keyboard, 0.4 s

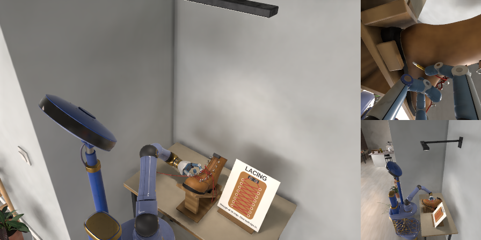R 139 1241 1196, 76 5 -64, 4 -100 -3, 26, tips 0 27 98, 16 9 132, -15 9 133. Base. Camera 2174, 1 57 82, 100 -2 0

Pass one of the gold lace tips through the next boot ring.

> d4 f6 w5
